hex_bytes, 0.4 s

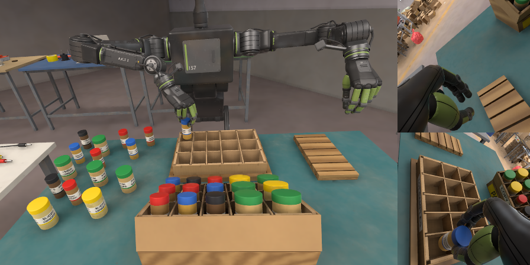R -74 383 727, 0 100 1, 79 1 -62, 30, tips 15 22 124, 24 67 125, 6 68 125, -10 42 56, -22 42 51. L 438 313 617, -1 100 1, 5 -1 100, 15, tips 15 -32 124, 24 -62 126, 7 -62 125, -10 -41 66, -21 -39 59. Base. Camera 1317, -4 51 86, 100 7 0

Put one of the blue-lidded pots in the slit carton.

8097F18327FF8067E4D83800800800800800800800800800800800800800800800800800800800800800D88800800800800800800800800800800800800800800800800800800
